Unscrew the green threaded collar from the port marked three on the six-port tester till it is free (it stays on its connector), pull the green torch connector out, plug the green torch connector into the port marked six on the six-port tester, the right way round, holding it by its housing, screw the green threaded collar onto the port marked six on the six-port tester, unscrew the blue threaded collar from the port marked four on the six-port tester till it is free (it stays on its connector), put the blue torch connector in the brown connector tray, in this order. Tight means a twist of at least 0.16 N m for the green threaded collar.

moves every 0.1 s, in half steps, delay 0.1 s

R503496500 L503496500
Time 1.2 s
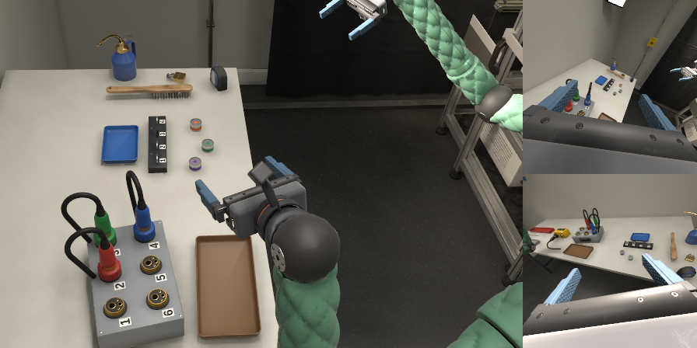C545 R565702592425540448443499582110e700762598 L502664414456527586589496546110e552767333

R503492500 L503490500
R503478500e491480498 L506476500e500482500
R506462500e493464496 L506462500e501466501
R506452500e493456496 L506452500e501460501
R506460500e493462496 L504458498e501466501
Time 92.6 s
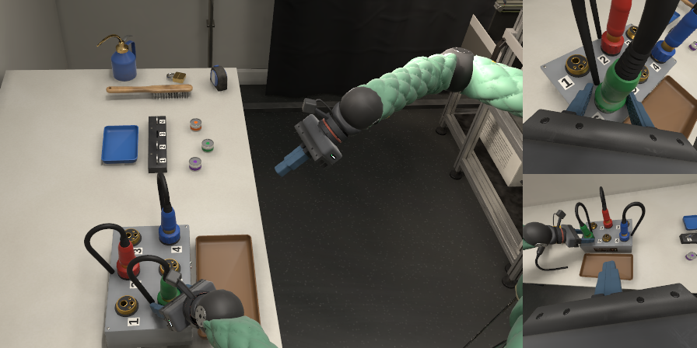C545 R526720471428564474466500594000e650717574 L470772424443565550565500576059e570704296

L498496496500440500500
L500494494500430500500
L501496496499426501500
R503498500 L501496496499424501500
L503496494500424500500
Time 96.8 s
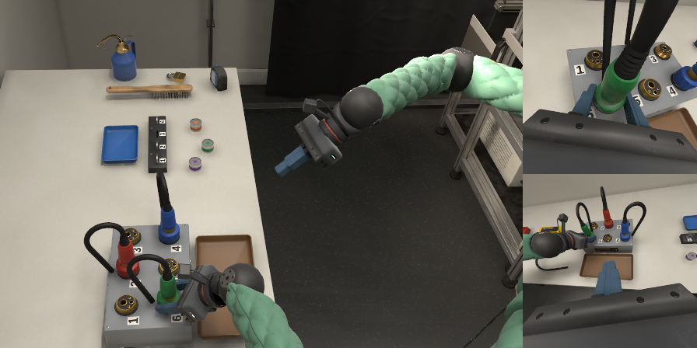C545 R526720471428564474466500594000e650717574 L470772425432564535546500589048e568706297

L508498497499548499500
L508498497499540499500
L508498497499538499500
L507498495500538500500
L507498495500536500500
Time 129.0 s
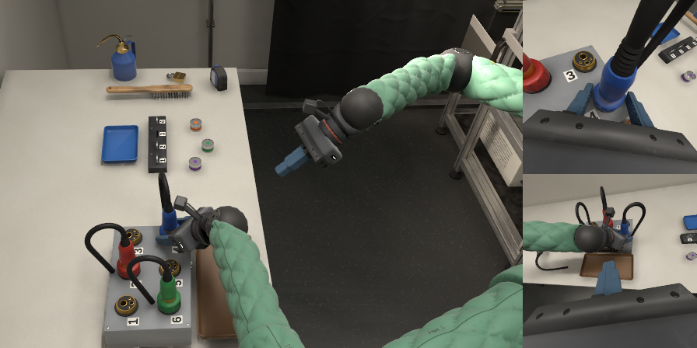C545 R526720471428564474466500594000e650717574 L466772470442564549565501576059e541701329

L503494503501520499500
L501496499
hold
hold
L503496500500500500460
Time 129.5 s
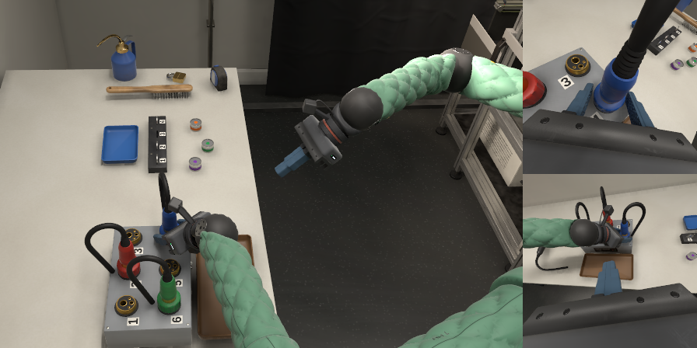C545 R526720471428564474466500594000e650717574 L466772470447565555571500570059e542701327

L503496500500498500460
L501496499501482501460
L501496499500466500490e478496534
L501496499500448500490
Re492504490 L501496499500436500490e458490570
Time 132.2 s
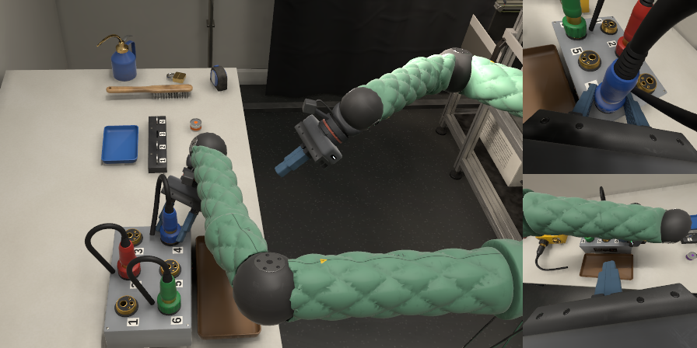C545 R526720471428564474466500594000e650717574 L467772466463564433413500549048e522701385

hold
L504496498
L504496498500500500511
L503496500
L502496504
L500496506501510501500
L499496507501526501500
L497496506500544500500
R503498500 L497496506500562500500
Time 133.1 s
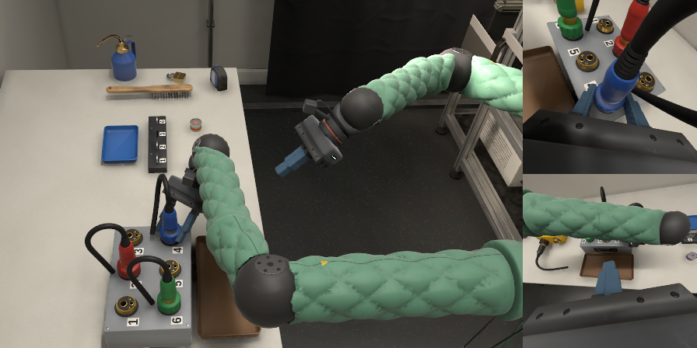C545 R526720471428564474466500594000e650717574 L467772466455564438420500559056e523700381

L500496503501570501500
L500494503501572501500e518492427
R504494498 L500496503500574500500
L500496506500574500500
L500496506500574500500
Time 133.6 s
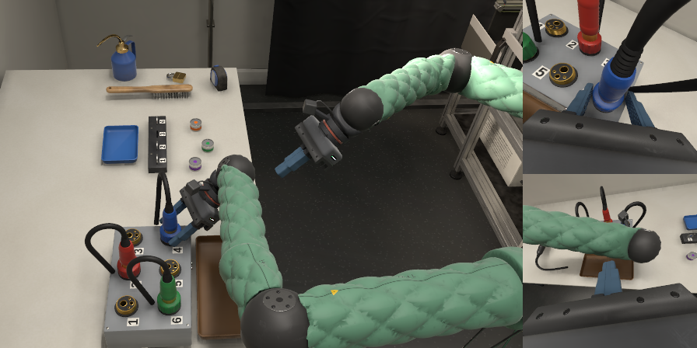C545 R526720471428564474466500594000e650717574 L466772468427564478471501596059e528698358

L503496506501574501500e534504415
L503496506503572500500
L503496506501572499500
L504498504500572500500
L504496504501568501500
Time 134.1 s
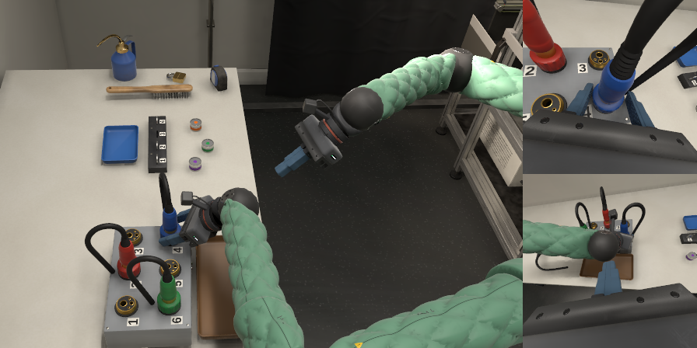C545 R526720471428564474466500594000e650717574 L466772470429565528537501593059e538700335

L504496501503558500500
L504496501501544499500
L504496501500528500500
hold
hold
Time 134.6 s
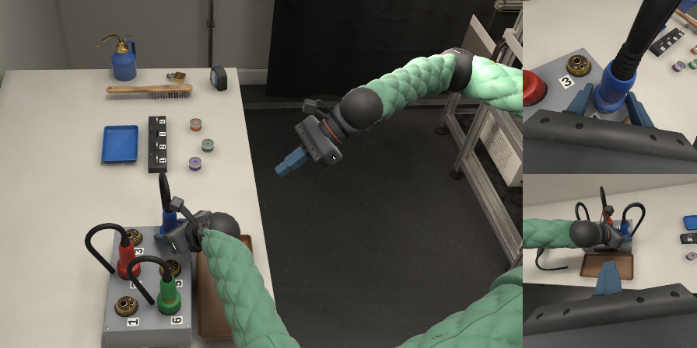C545 R526720471428564474466500594000e650717574 L466772470446564554571501570059e542701327

hold
hold
L503496500501500499460
L503498500501496499460
L501496499500482500460
L501496499500466500460
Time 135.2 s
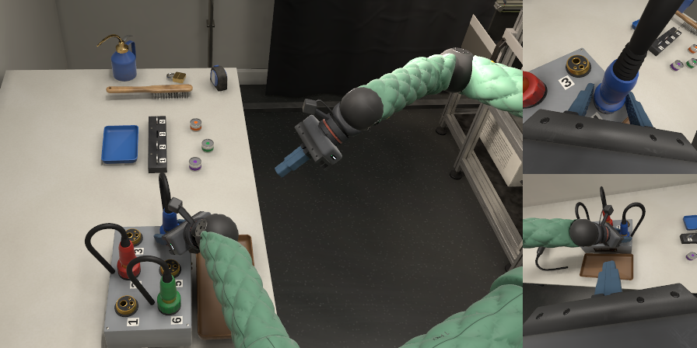C545 R526720471428564474466500594000e650717574 L466772470445564553569499572049e542701328

L501496499500448500490e466494553
L501496499500434500490
Re492504490 L501496499500430500490e452490586
R503498500 L501496499500428500500
L501496499500430500500
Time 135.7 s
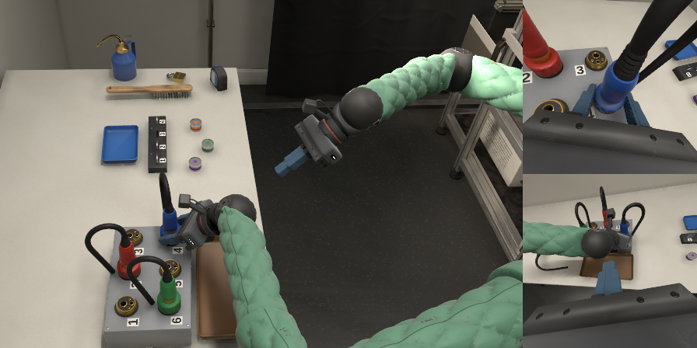C545 R526720471428564474466500594000e650717574 L466772469426565517522500598049e533699343

L503496500500428500500e454496610
R504496498 L503496500500428500500
L503496500500430500500
L503496500500430500500e468504609
L504496501500428500500
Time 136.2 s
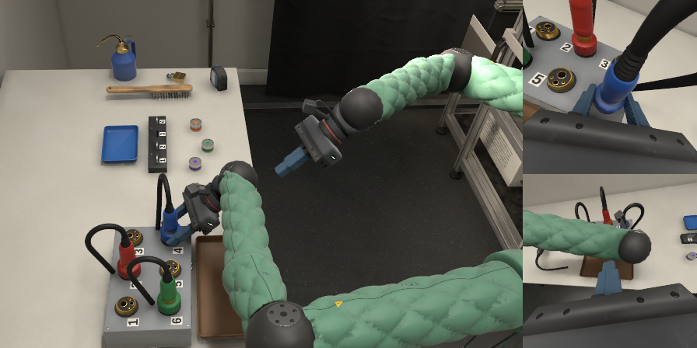C545 R526720471428564474466500594000e650717574 L466772467431565468457500590049e525698368

L504496501500430500500
L506496503499436501500
R504496498 L504496504499450501500e488512573
L504496504500464500500
L503496506500480500500
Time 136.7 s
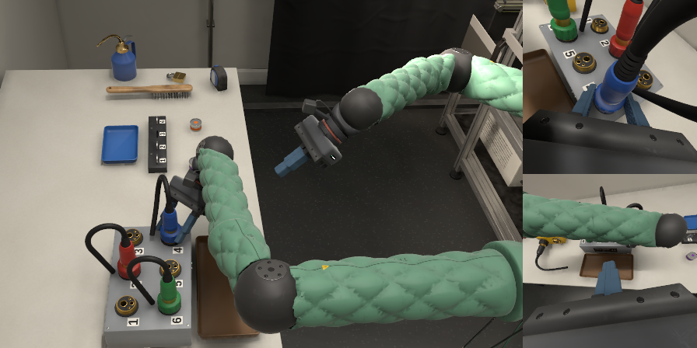C545 R526720471428564474466500594000e650717574 L467772466459564435416500554049e522700384

hold
hold
L503496500500500500500
hold
hold
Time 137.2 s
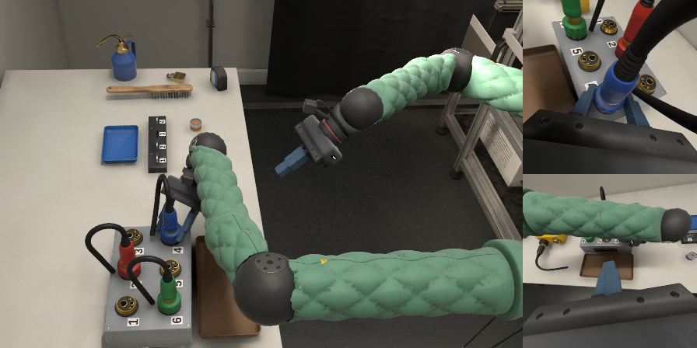C545 R526720471428564474466500594000e650717574 L467772466463564433413500549049e522701385

R503496500 L503496503
L503496500
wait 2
R504496498 L504496498
L504496498500500500510
L501496501
L502496507
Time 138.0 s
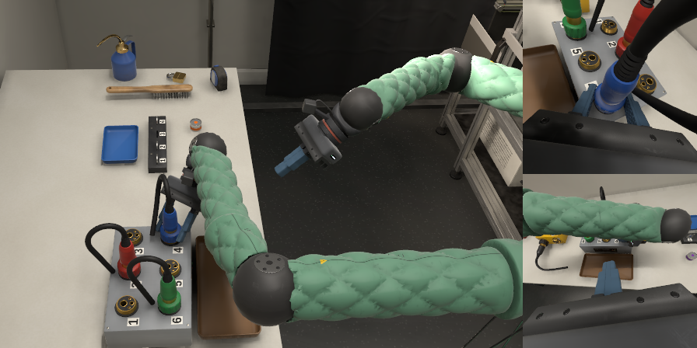C545 R526720471428564474466500594000e650717574 L467772466463565433413500549059e522701385

L502496507500510500500
L500496506500528500500
L499496501500546500500
R504496498 L499496501501562501500
L500496503501570501500
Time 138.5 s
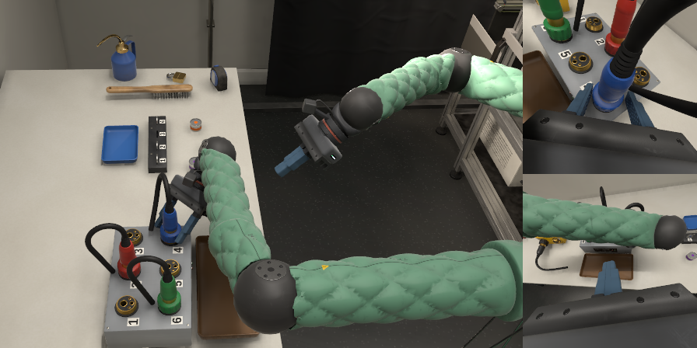C545 R526720471428564474466500594000e650717574 L466772467444565448432500573059e523699376

L500494503500570500500e517494431
L500496506500572500500
L500498506500574500500
R503498500 L500498506501572501500
Re496506496 L502496504501574501500e533504416
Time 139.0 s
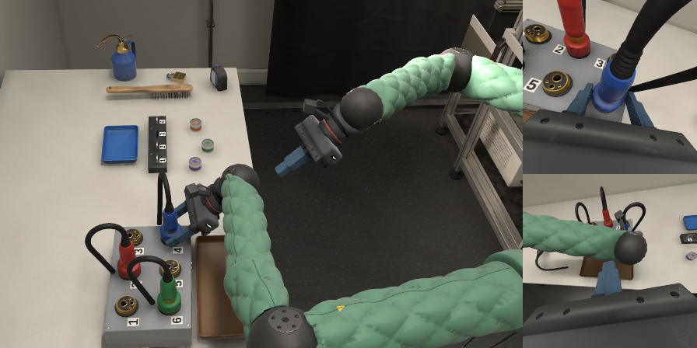C545 R526720471428564474466500594000e650717574 L466772469424564494492500600059e530699353

L503496506500572500500
R504496501 L503494506501572499500
L503494506503570500500
L504496504503568500500
L504496504503560500500
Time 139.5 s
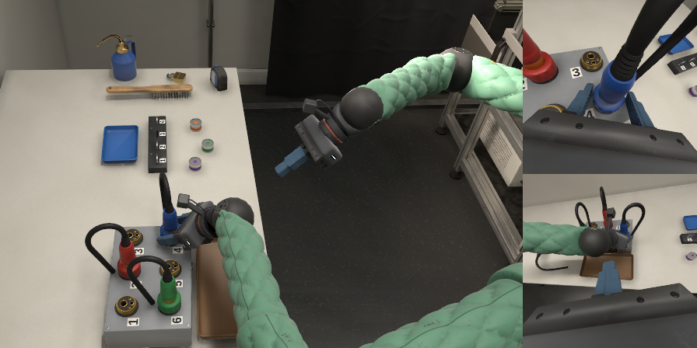C545 R526720471428564474466500594000e650717574 L466772470436565541554500584059e540701332

L503496503503544500500e508498483
L501496501500528500500
hold
hold
hold
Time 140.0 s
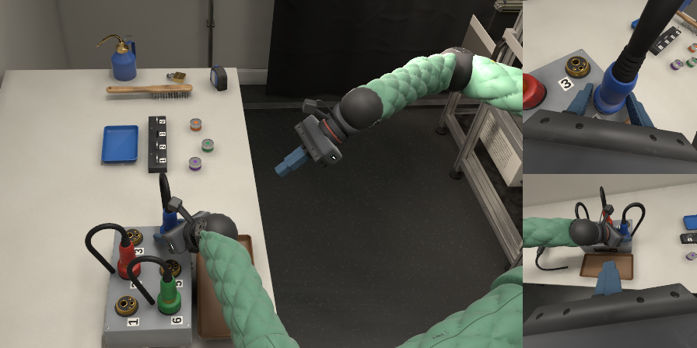C545 R526720471428564474466500594000e650717574 L466772470447564555572500570059e542700328

L504496498500500500460
L504494498501500501460
L504494498501498501460
L503494497500482500490
L503494497500464500490
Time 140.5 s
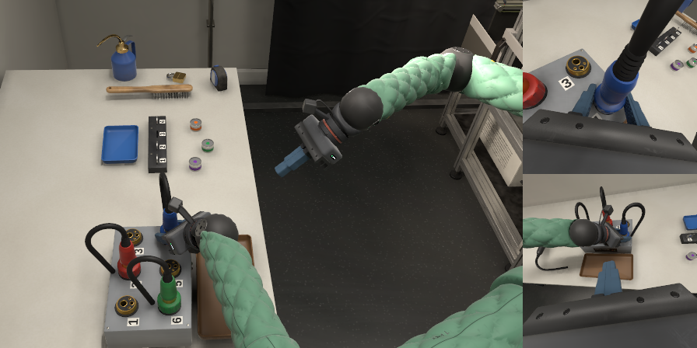C545 R526720471428564474466500594000e650717574 L466772470444564552568500573048e542700328

L501494499500446500490
R504496498 L501494499501434499500e456494569
L501494499503430500500
Re492506490 L501494499501430501500e451490596
L503494500500430500500
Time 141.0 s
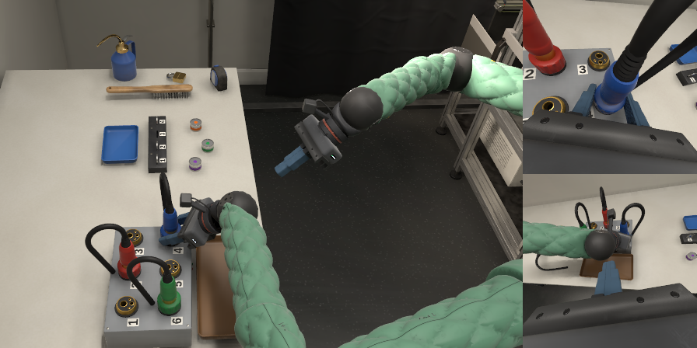C545 R526720471428564474466500594000e650717574 L466772468424564512516500599048e534699343

L503494500503426500500
R504496498 L503494500501426501500e457498612
L503494500501430501500
L504494501501428501500
L504494501501428501500e474506606
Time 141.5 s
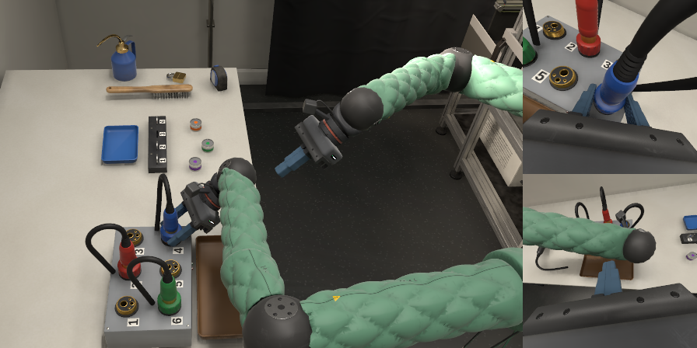C545 R526720471428564474466500594000e650717574 L466771466433564462451500587048e525698368

L506494503501432501500
L506494503501438501500
L504494504501450501500
L504494504501462501500
L503494506501480501500
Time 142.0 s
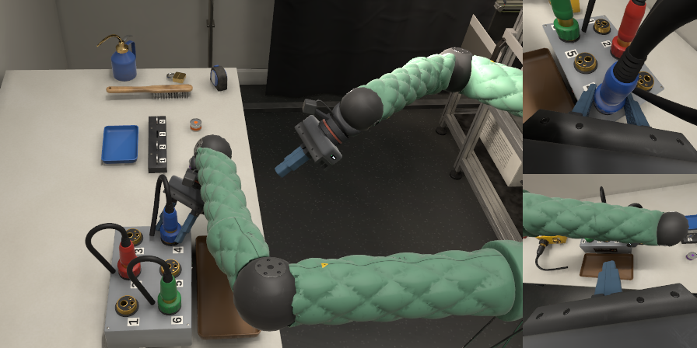C545 R526720471428564474466500594000e650717574 L467771466461564434414500552048e522701384

L503494506
hold
hold
L503496500500500500500
hold
hold
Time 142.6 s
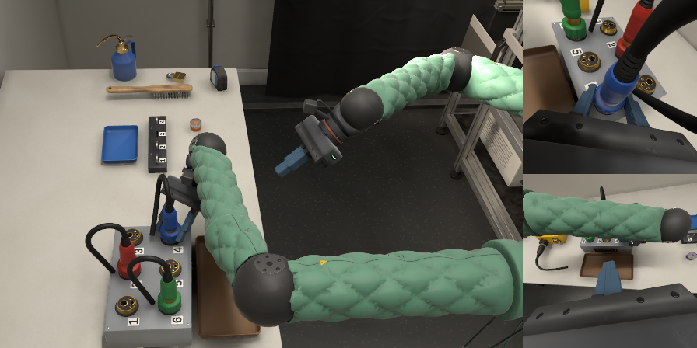C545 R526720471428564474466500594000e650717574 L467771466463564433413500549048e522701385

R503496500
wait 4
L503496500500500500511
L503496503
L503496506501502501500
L502494507501516501500
L500494503500534500500
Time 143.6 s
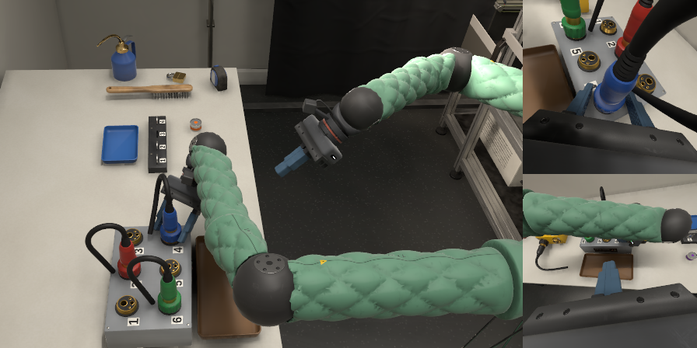C545 R526720471428564474466500594000e650717574 L467771466461565434414500550059e522701384

R504496498 L499496501500552500500
L499496501500566500500
L500496503500570500500
L500496506501570501500e518494430
L500496506501572501500
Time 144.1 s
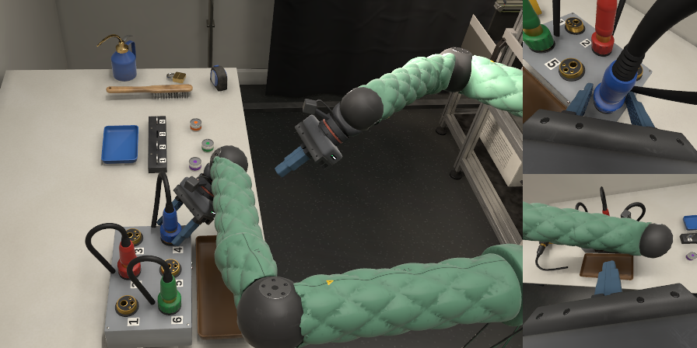C545 R526720471428564474466500594000e650717574 L466771467433565463452500588059e526698366

L500496506500572500500
L502498504500574500500
L502496507501572501500
L503496506501572501500
L503496506500572500500
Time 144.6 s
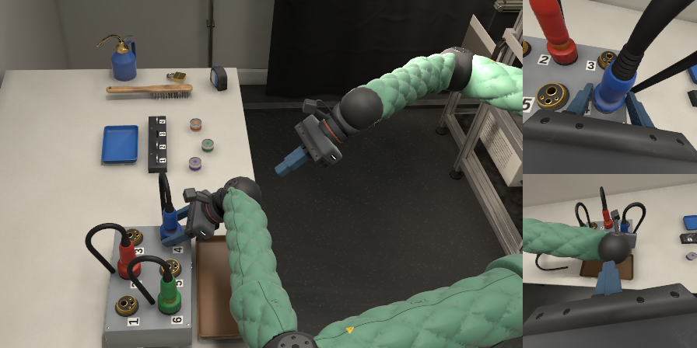C545 R526720471428564474466500594000e650717574 L466771469424564513517500599059e535700341

L504496504501568499500
L504496504503564500500
L503496503503552500500
L503496500501538499500
L503496500500522500500
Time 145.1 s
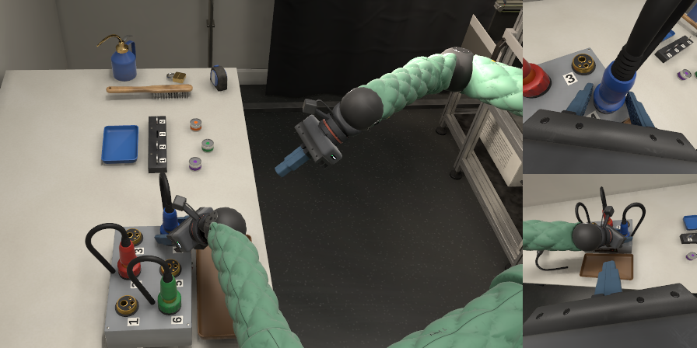C545 R526720471428564474466500594000e650717574 L466771470443564551566500575059e542701328

hold
hold
hold
L504496501501500499460
L503496503501496499460
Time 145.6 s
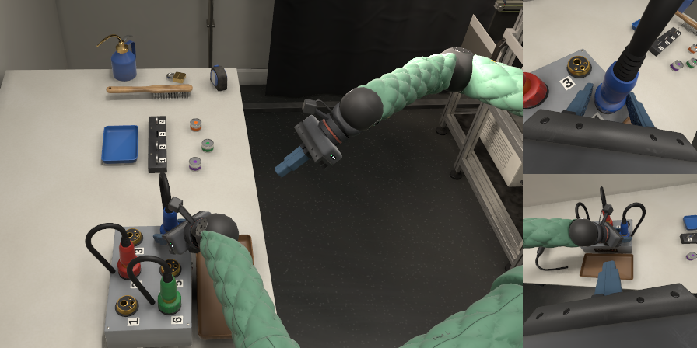C545 R526720471428564474466500594000e650717574 L466771470446564555571500570059e542701327

L501496501500482500460
Re494504495 L501498499500466500460e478496534
L500498497500448500490
L500496497500436500490
L501496499500428500490
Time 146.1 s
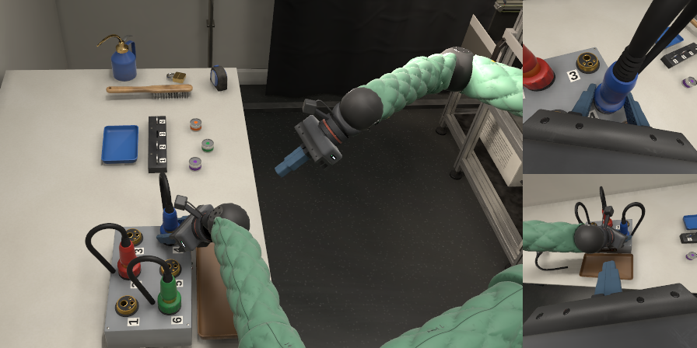C545 R526720471428564474466500594000e650716574 L466771469430564532541500591049e538700335

L501498499500428500500e451490596
L501498499500428500500
L501498499500430500500
L503498500500428500500e458498608
L503498500500426500500
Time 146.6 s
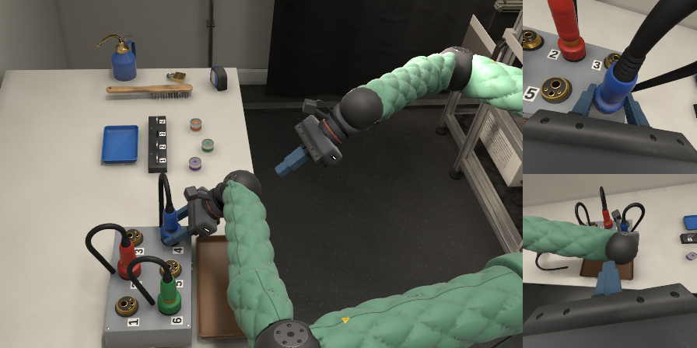C545 R526720471428564474466500594000e650716574 L466771467426565481475500597049e528698358

L503498500500428500500
Re494506492 L504498501500428500500e474510603
L504498501500434500500
R504496498 L504498501500436500500
L506498503501448501500e488514570
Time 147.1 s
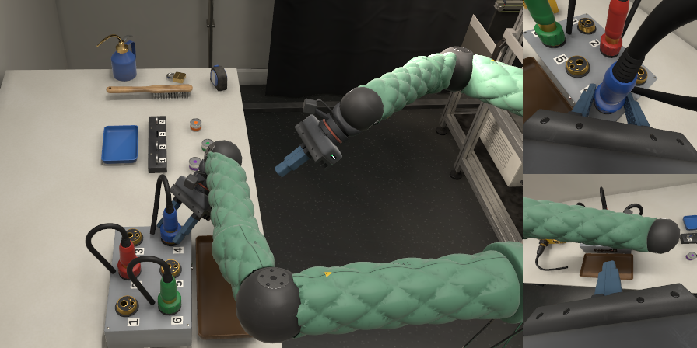C545 R526720471428564474466500594000e650716574 L467771466452565441422500563049e523700380

L504498504501464501500e490502556
Re495506493 L502496504500480500500e494492543
L502492504
R503498500 L500490506
Le498498520
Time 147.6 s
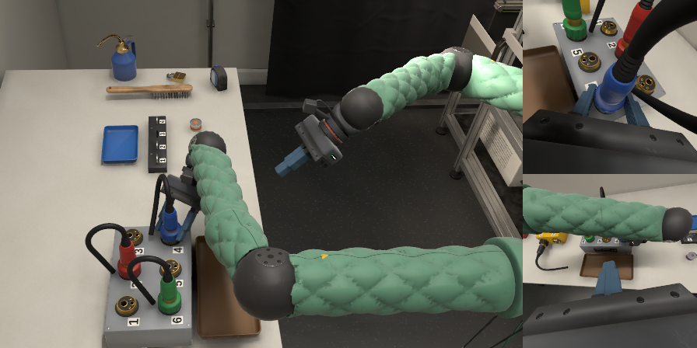C545 R526720471428564474466500594000e650717574 L467771466464564433412501548049e522698386

L502488507
hold
R504496501
hold
L503496500
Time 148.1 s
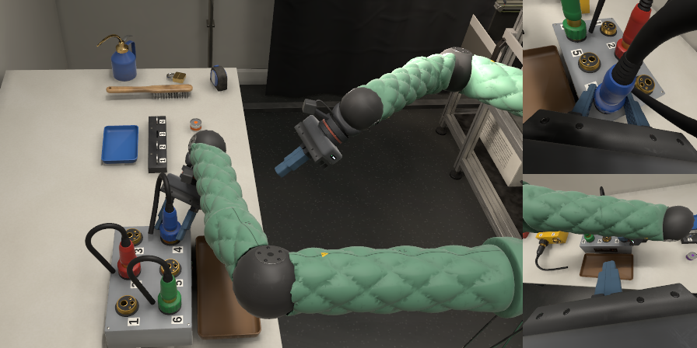C545 R526720471428564474466500594000e650717574 L467770466463565433412500548049e522697386

L503496500500500500500
hold
hold
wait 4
R504500498 L504496498500500500510
R504518496499500504500
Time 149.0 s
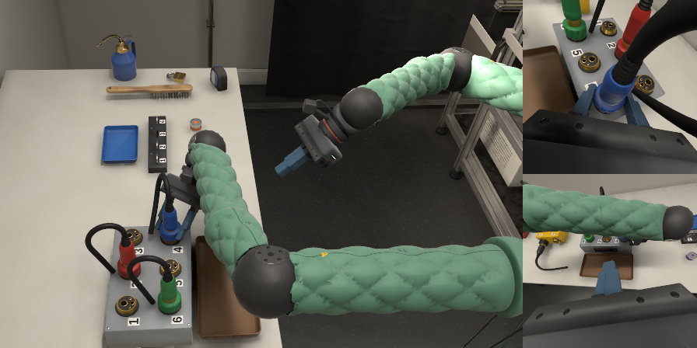C545 R526720471428564474466500594000e650717574 L467770466464565433412501548049e522697386

R502540491496500510500 L501496499500502500500
R497560486495500512500 L501492501501512501500
R489570476494498513500 L503488503501522501500
R479574464494498516500 L501476501503530500500
R471578457494500516500 L500464500504532498500
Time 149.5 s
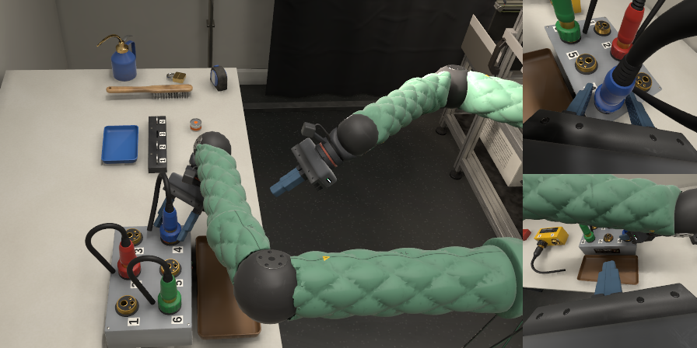C545 R523737466421554471465500594000e651734571 L467768466454565440420500561059e523696381

R464574454495500514500e488576451 L501462499503522497500
R458574454495500514500e486570447 L501468499501510499500
R454568453495498514500 L501480501501502499500
R451566453492498515500
R447562452494500516500
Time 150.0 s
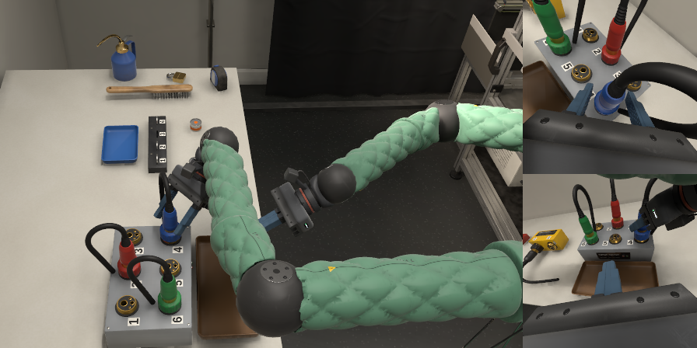C545 R510757454415542467464500593000e648753557 L466763466450567446427500568059e523693376

R444560449494500516500e482562419
R438550452494500516500e481550417
R436540458494500516500e479542416
R433524463495500512500e468516422
R433506469e456484433
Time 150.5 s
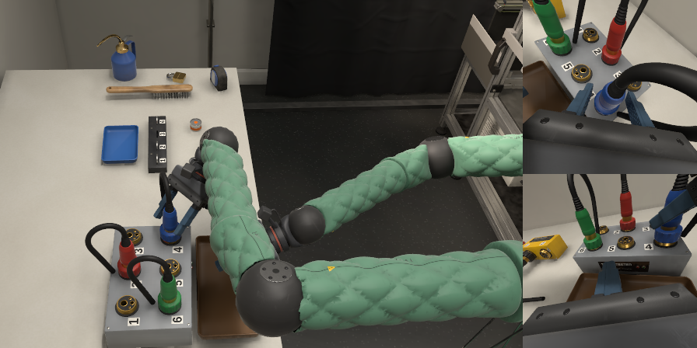C545 R493770442411530465464500593000e642766537 L466763466450567446427500568059e523693377

R438498476e453468438
R448500480e461470445
R464504486
R477512490
R491512495
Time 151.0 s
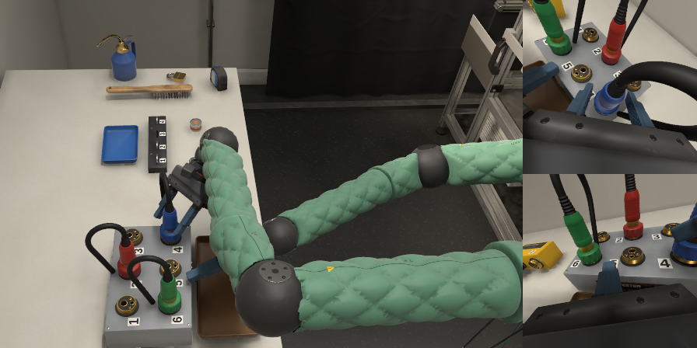C545 R479773437411529465464500593000e635761526 L466763466450567446427500568059e523693377

R501512499
R504506501
R501508501
hold
hold
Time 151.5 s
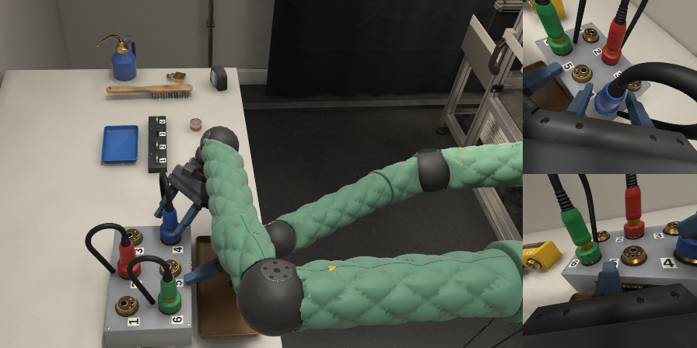C545 R479773437410528465464500593000e635763524 L466762466450567446427500568059e523693377

hold
hold
L503496500500500500460
L500496500499500501460
L500496500500500503460
L501496501501500501460
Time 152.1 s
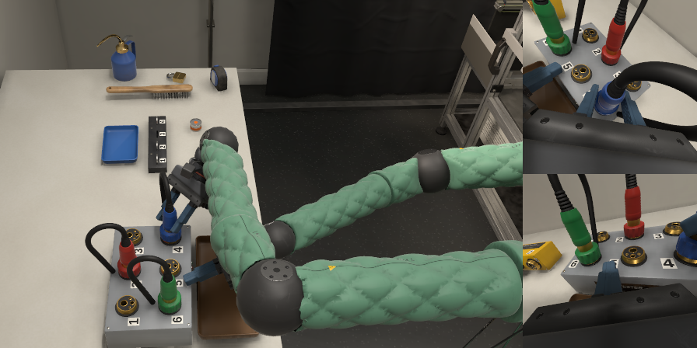C545 R479773437410527465464500593000e635763524 L466763466449567446427500568034e523693377

L503494500
L503492500500500500500
L503490500
L501486501
L501484501
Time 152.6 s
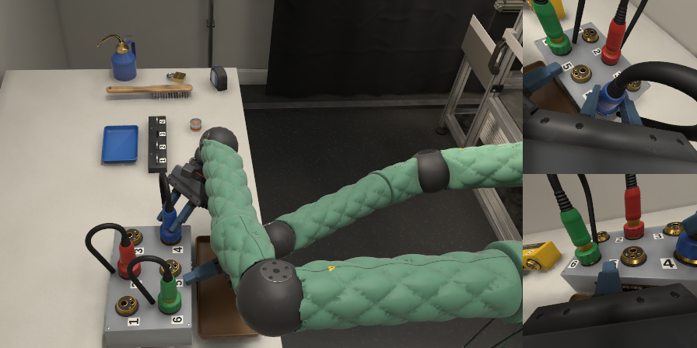C545 R479773437410527465464500593000e635763524 L466763466450567446427500568034e523693377

L503480500
L504474501
L503472503
L503472503
L504476501
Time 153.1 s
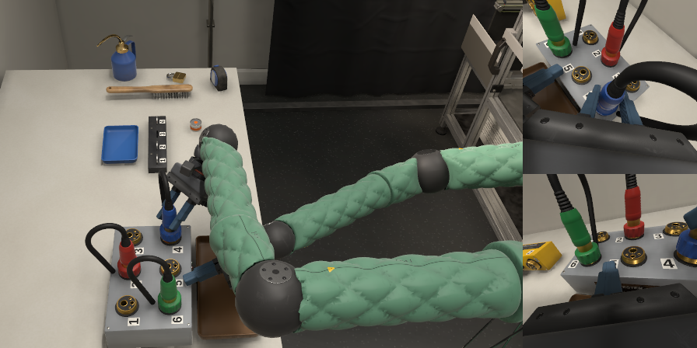C545 R479773437410527465464500593000e635763524 L466760466450567446427500568034e523693376

L503480500
L501484501
L501484501
L503484500
L503486500
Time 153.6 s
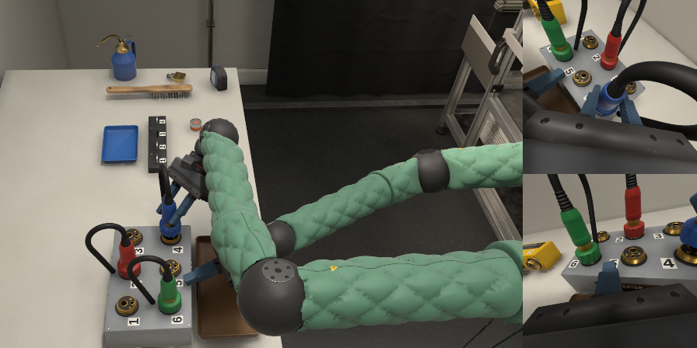C545 R479773437410527465464500593000e635763524 L466756466449567446427500568034e524692376

L503486500
L503488500
L503490500
hold
hold
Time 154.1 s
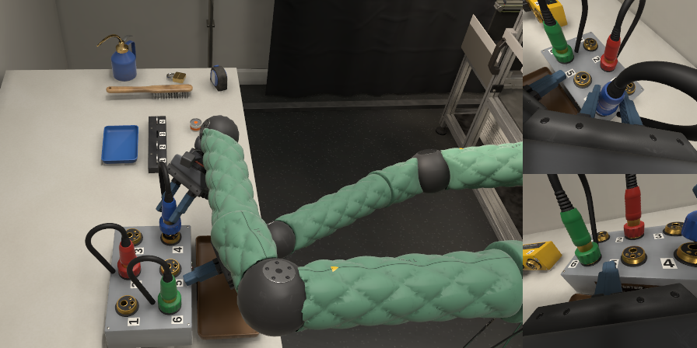C545 R479773437410527465464500593000e635763524 L466754466449567446427500568034e524691376

hold
R529490513503500497540 L511482499515492495500e501496496
R559472524503500497540 L521468498532484489500
R587452536500500497540e532502575 L535462494545478484500
R607444540501500499538e541502586 L548468489550476481500
R614446544e549506585 L557482485551474479500
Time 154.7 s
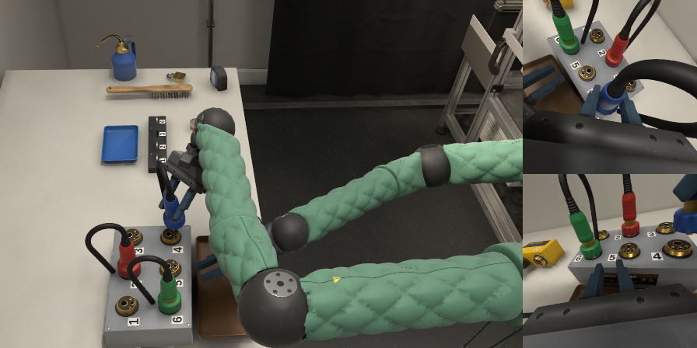C545 R492768442411529466464500593045e644766539 L470750465462583459419492558034e526691364

R614450544e553506581 L561496483554474479500
R613456546e556506578 L567512480556474478500
R610456546e556502575 L571522478554474476500
R602456542e553498567 L573532477553474478500
R589460535e544494556 L571542478551474479500
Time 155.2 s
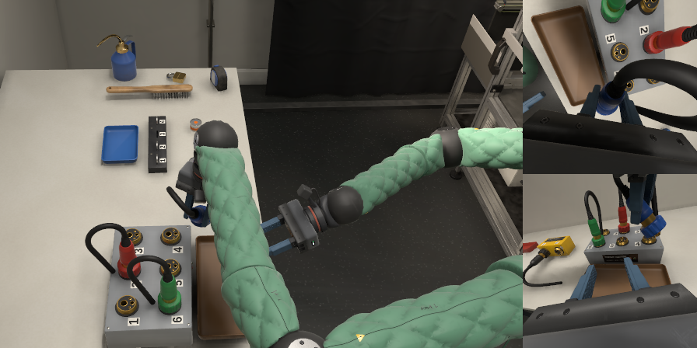C545 R522756453411529466464499593050e660768560 L487752460487599498406488531034e536697338

R569468528e532492542 L570552480554474479500
R549476520e521492530 L566562481554474479500
R527484509e509492514 L559568483553474478500
R510492504e500496503 L549572488551476479500
Re496498499 L538574491547478481500
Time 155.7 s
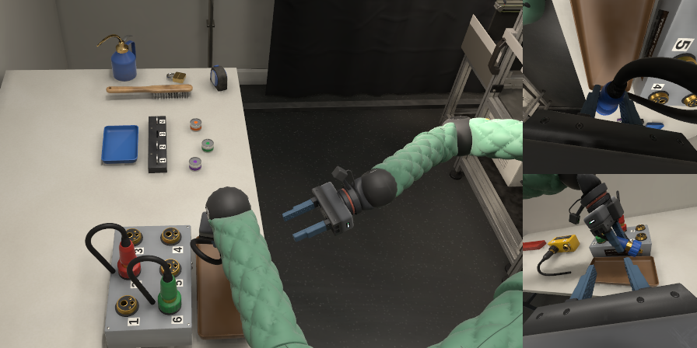C545 R535750458411529466464499593050e667767567 L503768455502591542400500505034e551701314

L527570495542480484500
L518552498532484489500
L511538499524488492500
L506518500511494497500
hold
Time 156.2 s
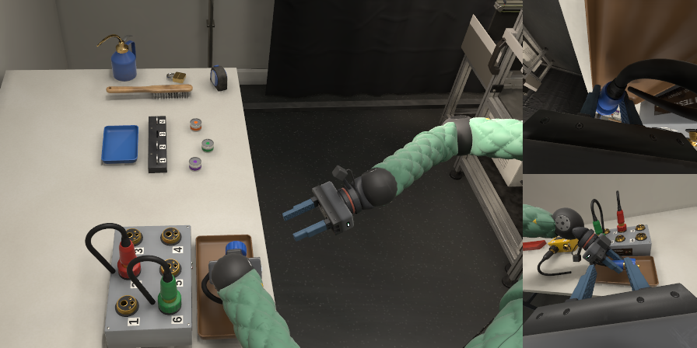C545 R535750459411529466464500593050e667767567 L508784454504574567401513492034e556702309

hold
hold
L504496501
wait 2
R504496501
hold
